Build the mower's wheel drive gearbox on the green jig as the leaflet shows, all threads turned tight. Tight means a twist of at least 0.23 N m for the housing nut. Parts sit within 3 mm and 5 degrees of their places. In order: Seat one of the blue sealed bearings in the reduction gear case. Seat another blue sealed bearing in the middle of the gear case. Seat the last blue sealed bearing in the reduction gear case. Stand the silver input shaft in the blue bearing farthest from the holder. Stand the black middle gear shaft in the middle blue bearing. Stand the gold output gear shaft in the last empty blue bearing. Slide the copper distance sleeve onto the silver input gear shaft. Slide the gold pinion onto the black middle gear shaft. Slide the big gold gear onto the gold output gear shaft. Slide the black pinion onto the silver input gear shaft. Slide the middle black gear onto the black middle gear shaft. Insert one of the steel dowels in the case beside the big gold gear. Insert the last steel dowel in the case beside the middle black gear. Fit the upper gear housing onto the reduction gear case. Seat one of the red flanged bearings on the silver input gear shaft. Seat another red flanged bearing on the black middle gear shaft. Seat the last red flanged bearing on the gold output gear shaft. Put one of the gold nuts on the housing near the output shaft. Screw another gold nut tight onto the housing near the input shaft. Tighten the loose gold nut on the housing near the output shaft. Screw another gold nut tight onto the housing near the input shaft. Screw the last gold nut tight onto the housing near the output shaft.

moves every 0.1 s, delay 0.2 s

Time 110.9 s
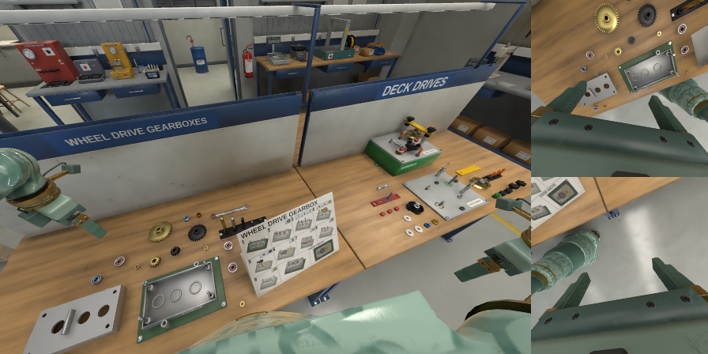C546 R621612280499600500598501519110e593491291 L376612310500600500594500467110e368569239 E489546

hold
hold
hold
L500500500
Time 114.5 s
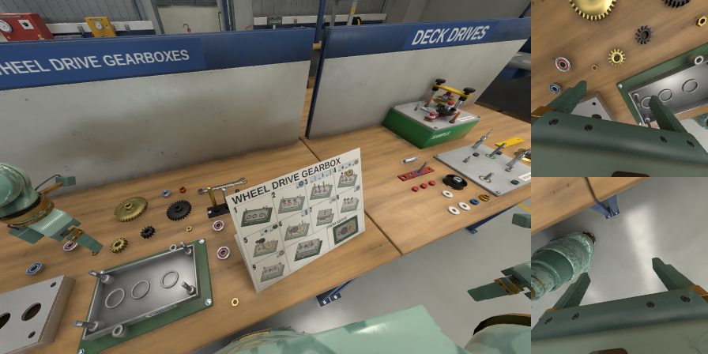C546 R623613271499600500598501519110e607487271 L378613301500600500594500467110e364559230 E489546

R500506500e500506496
hold
hold
hold
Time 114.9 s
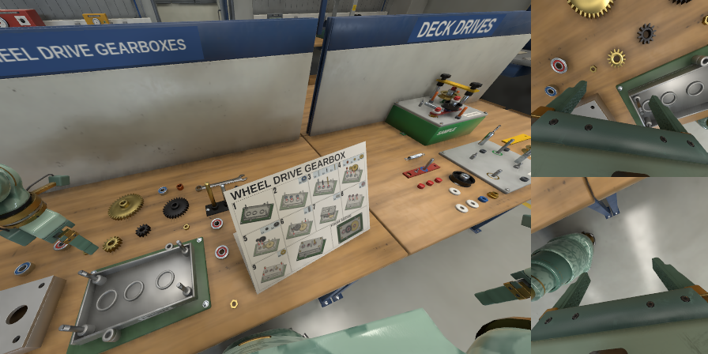C546 R623611270499600500598501519110e606486268 L378611299500600500594500467110e363557229 E489546

L500502500
hold
E506502
E527508
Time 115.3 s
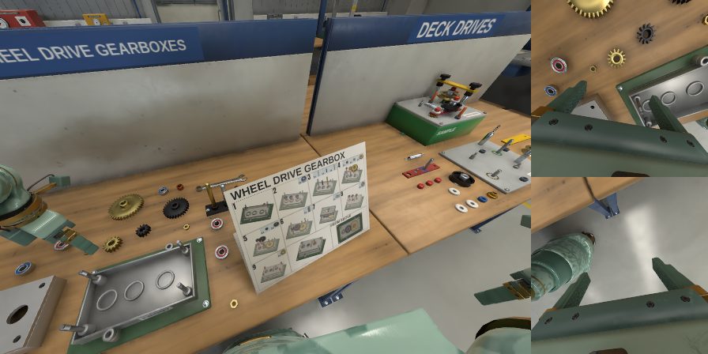C546 R623611270499600500598501519110e607486268 L378611299500600500594500467110e363557229 E489546

E559517
L500500500 E594526
E621534
E635538
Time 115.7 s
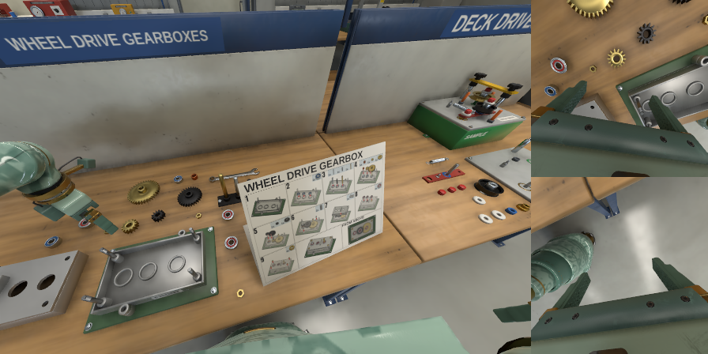C548 R628611253499600500600501506110e611485254 L389611315500600500589500455110e364556247 E496548

E633537
E614532
E582523
hold
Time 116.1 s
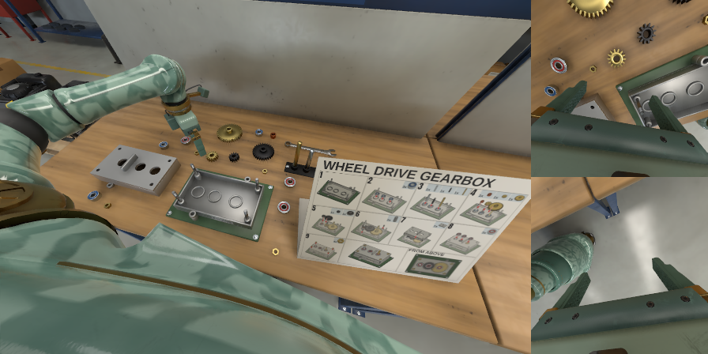C558 R618607178499600500586501448110e605482188 L456607364500600500548500412110e398553322 E531558

hold
hold
hold
hold
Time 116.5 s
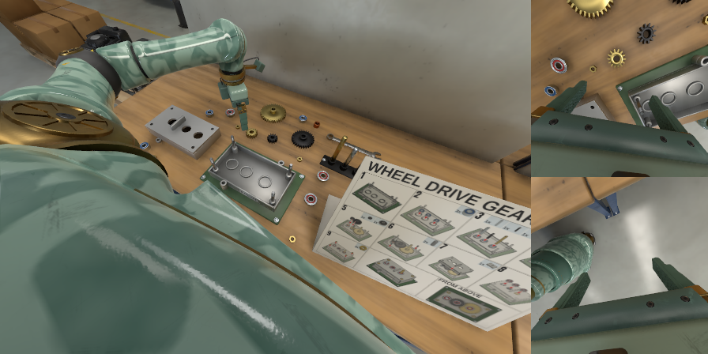C560 R608607161500600500576501436110e597481173 L477607370500600500534500406110e413552338 E540560

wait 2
L497496503500501500500
L492494508500502500500
L481500519500505500500
L471510530500508500460
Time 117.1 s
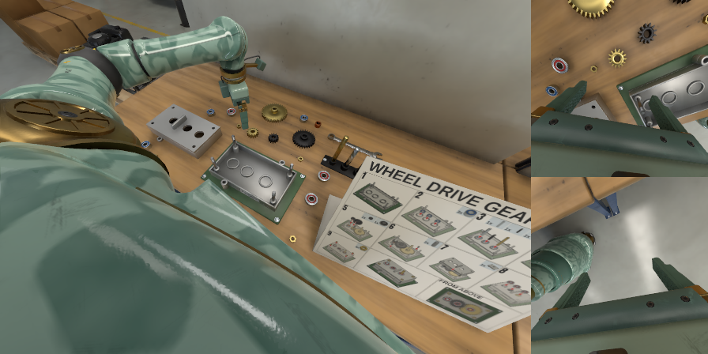C560 R608607160500600500576501435110e596481172 L477606371500600500533500406110e413552338 E540560

L463519539500511500460
L458524544500514500460
L456526547500515500476
L456527547500515500500
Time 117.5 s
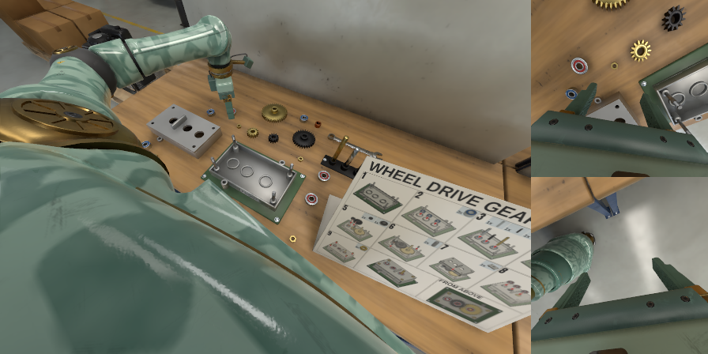C560 R608607160500600500576501435110e596481172 L465610384500600500520500402070e411552337 E540560

L460525542501513500500
L468523534501510500500
L479519522501507500500
L489515512501504500500
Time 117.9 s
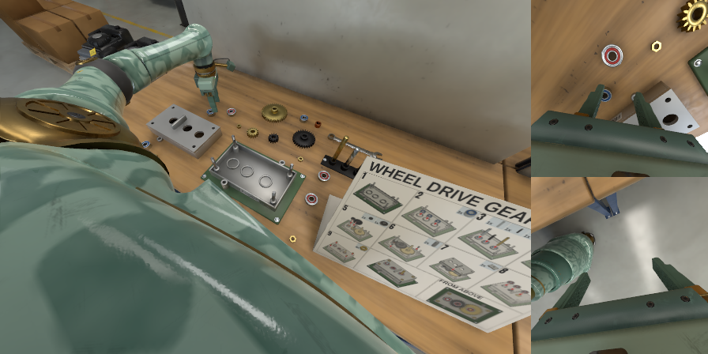C560 R608607160500600500576501435110e596481172 L447621402500600499501499400053e416557338 E540560

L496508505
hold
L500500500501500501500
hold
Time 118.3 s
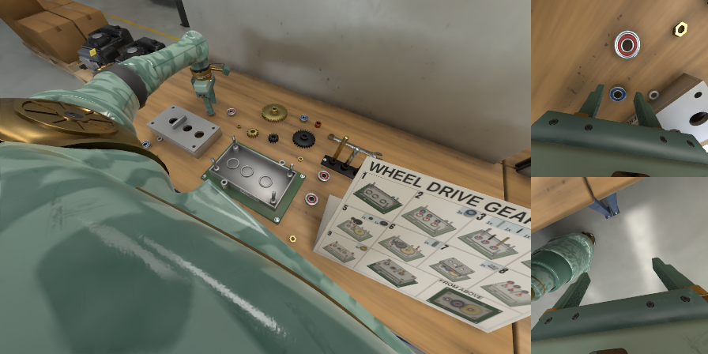C560 R608607160500600500576501435110e596481172 L443626407501600499495499400053e422560339 E540560

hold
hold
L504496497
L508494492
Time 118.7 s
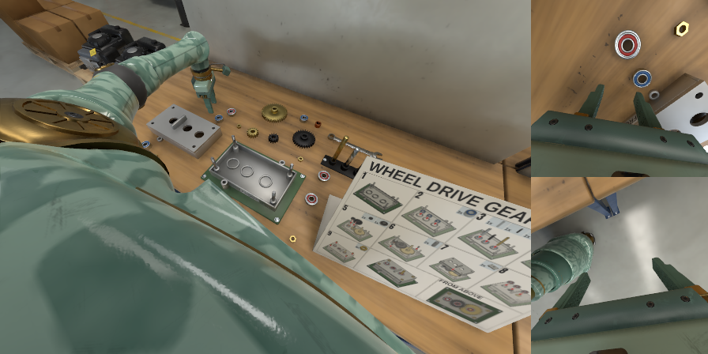C560 R608607160500600500576501435110e596481172 L443626407500600500495500400053e421560339 E540560

L516496484
L521499478
L520503480
L513504486
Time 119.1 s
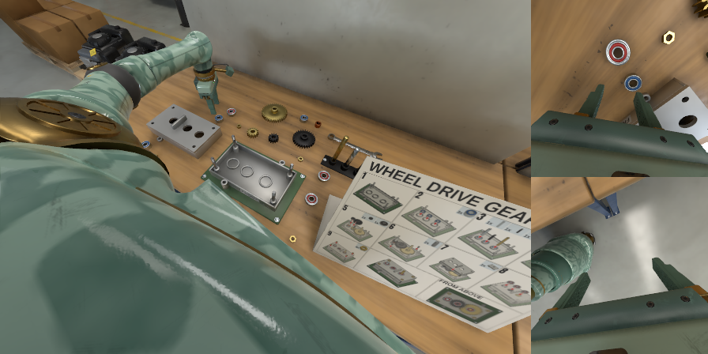C560 R608607160500600500576501435110e596481172 L448625403500600500495500400053e419560338 E540560

L506503493
hold
hold
hold
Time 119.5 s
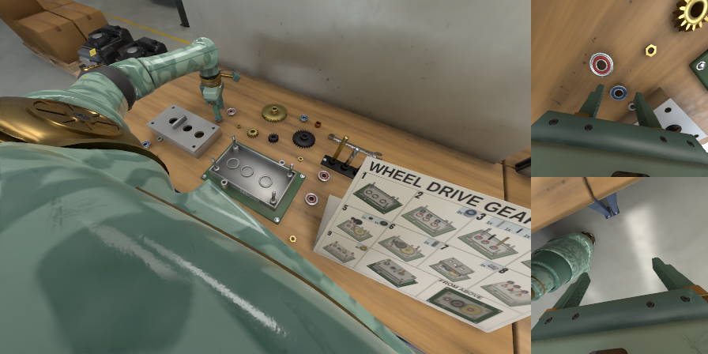C560 R608607160500600500576501435110e596481172 L453626398500600500495500400053e416560337 E540560

L497503500
L494506500
L492511499501500499500
L493514499
L496514500
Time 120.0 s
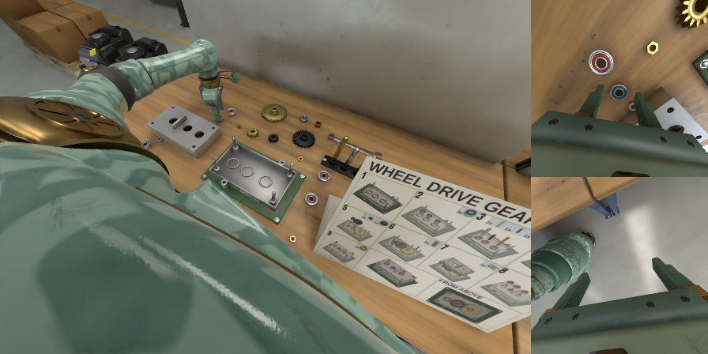C560 R608607160500600500576501435110e596481172 L451628398500600500495500400053e416560337 E540560

L499510500
L500505500
hold
hold
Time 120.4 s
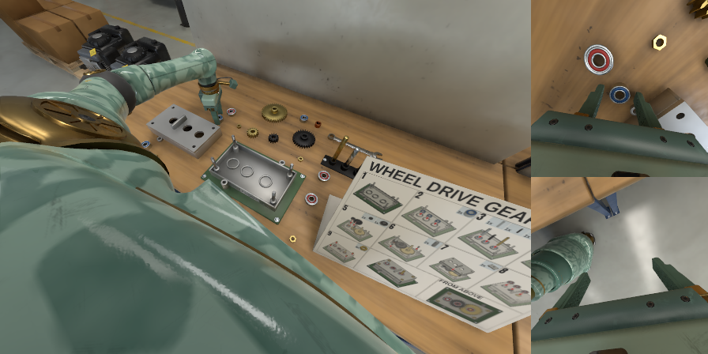C560 R608607160499600500576501435110e596481172 L450633398501600501495501400053e415561336 E540560

L500500499500500500460
L500500499500500500460
L500499500500500500460
L500499500500500500490
L500499500500500500490
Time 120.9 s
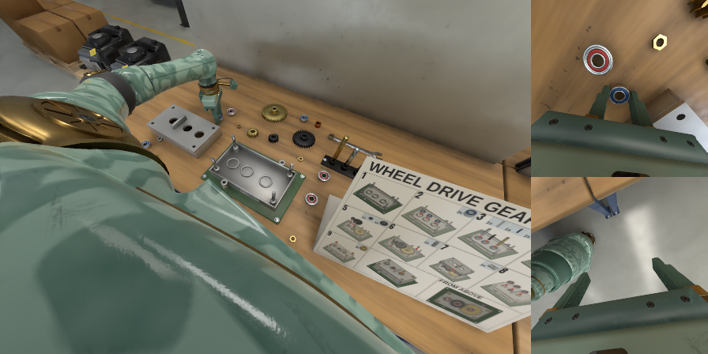C560 R608607160500600500576501435110e596481172 L450633398501600501495501400033e415562336 E540560

L500500500500500500490
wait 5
L500493499
L500484498
L499472491
L499462481
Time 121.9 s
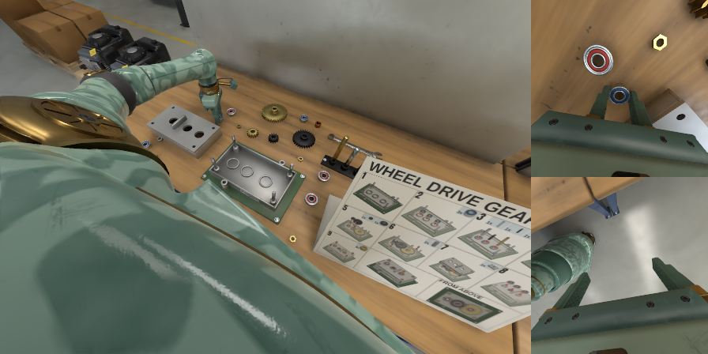C560 R608607160500600500576501435110e596481172 L450633398500600501495501400033e415561336 E540560

L499459465
L499462451
L502469440
L507476436
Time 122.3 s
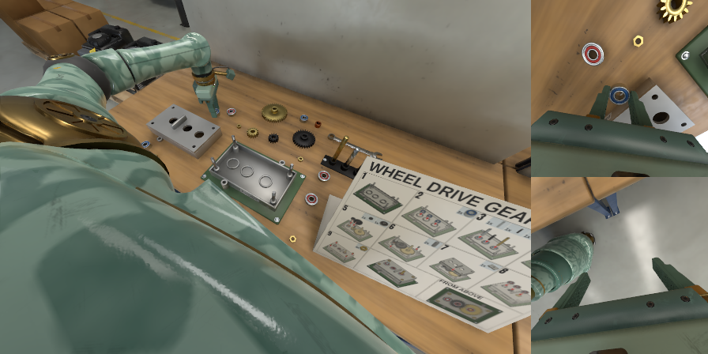C560 R608607160500600500576501435110e596481172 L450619390500600502495502400033e406551333 E540560

L515488435
L524499437499499500500
L533511442
L538518449
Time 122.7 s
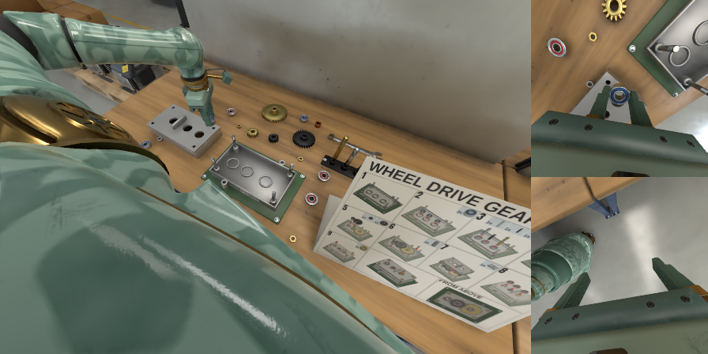C560 R608607160500600500576501435110e596481172 L453609365500600502495502400033e396532326 E540560

L537521457
L531520466
L521518477500500499500
L510514488
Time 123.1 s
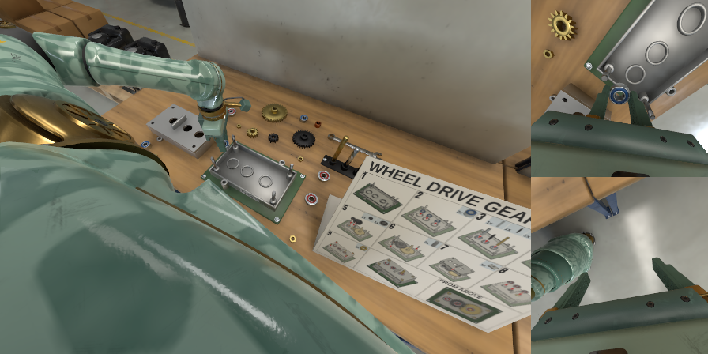C560 R608607160500600500576501435110e596481172 L467616344500600501496501400033e399541329 E540560

L503508496
L501502499
hold
hold
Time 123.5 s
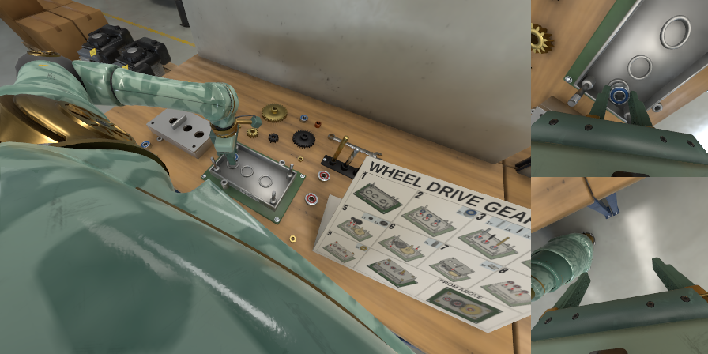C560 R608607160500600500576501435110e596481172 L473622337501600501496501400033e402551330 E540560

hold
L495507502505499500500
L492513503510499500500
L494512501510499500500
L498507499507500500500
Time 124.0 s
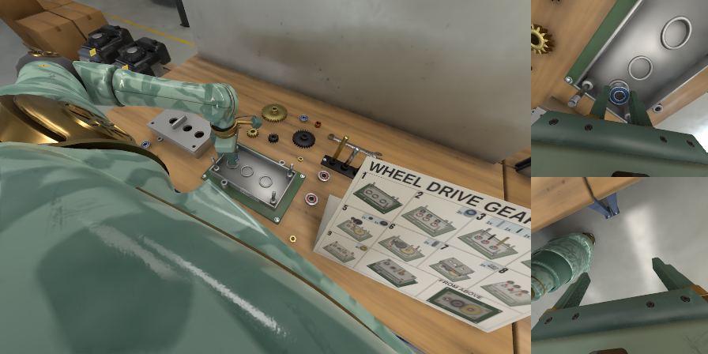C560 R608607160500600500576501435110e596481172 L471624338501600506497506400033e401550329 E540560

L500503497
L500502496500500500500
L499501497496500500500
L499502499493500500500
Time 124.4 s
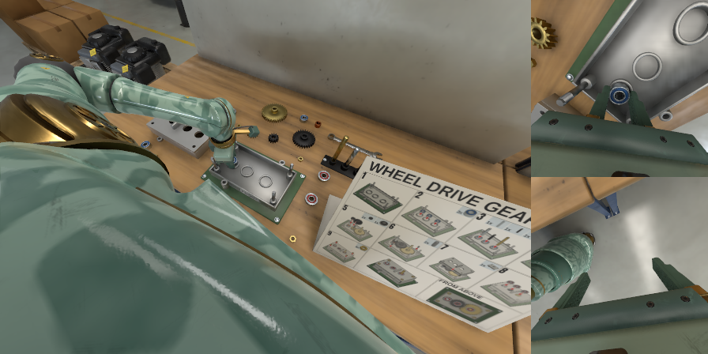C560 R608607160500600500576501435110e596481172 L470627338501599514497514401033e401551329 E540560

L499502499491500501500
L500502500491500500500
L500501500494500500500
hold
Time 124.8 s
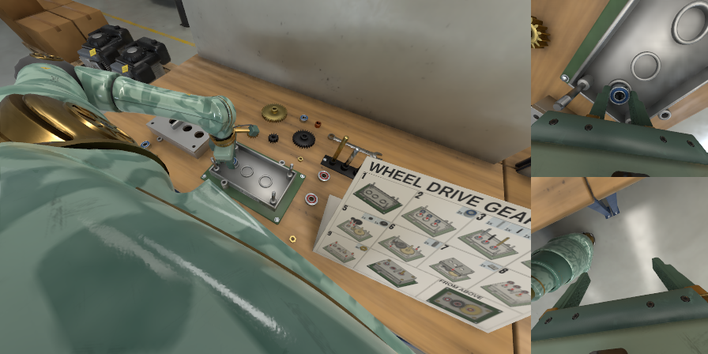C560 R608607160499600500576501435110e596481172 L470627337500600506497506400033e401551329 E540560

hold
L500501500
L500504500e501498502
Le501498502
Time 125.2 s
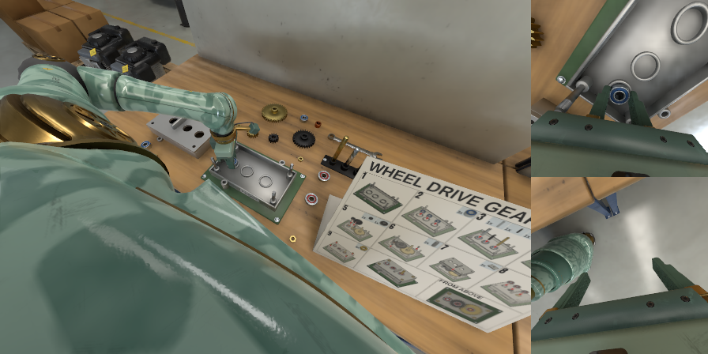C560 R608607160500600500576501435110e596481172 L470628338500600501497501400033e402552330 E540560

hold
hold
hold
L500501500500500500511
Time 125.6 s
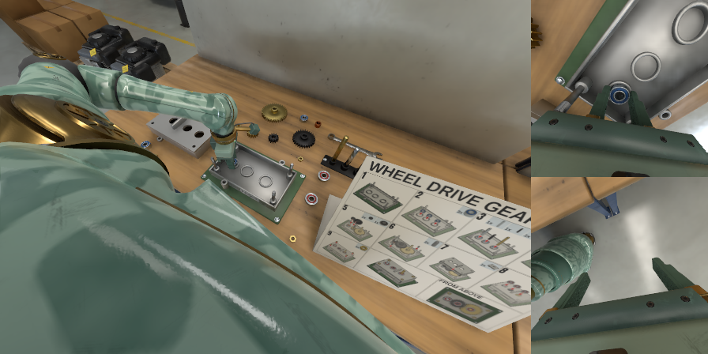C560 R608607160500600500576501435110e596481173 L470628338500600501497501400033e402551330 E540560

hold
hold
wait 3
L499495499
L502488500500501500500
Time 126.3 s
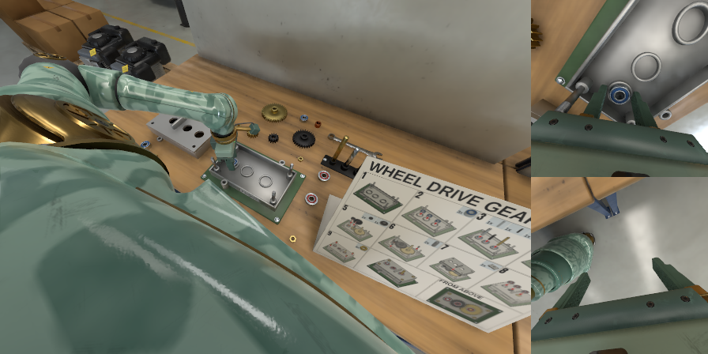C560 R608607160500600500576501435110e596481172 L470628338500600501497501400044e402551330 E540560

L513480503500506501500
L528476506500512503500
L544476510501519506500
L555478513502524507509
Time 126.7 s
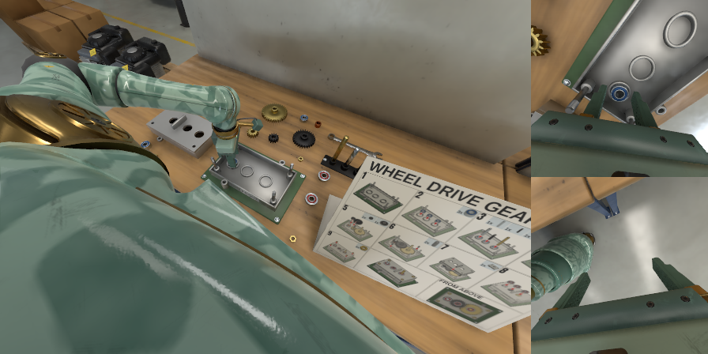C560 R608607160500600500576501435110e596481173 L474623338499600501491500400044e403551331 E540560

L561480515503528508500
L562481516505530508500
L561483523506532508500
L558488531507534508500
